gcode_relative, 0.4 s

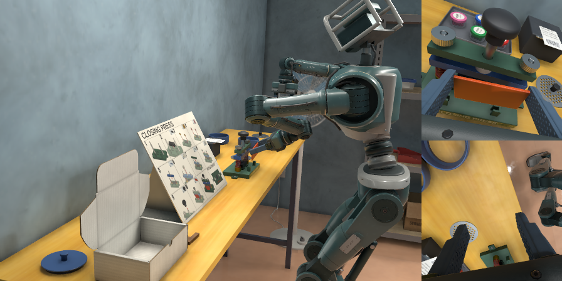R 377 -341 218, 2 14 -99, -99 17 1, 60. L 416 -13 104, 89 -7 -45, -1 -99 11, 89. Base. Camera 3 1763 544, 32 -92 -22, -94 -33 3

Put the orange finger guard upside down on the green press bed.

T2 G91 G1 X5.2 Y10.2 Z-10.8 A5.8 B-1.2 C0.9 S83.1
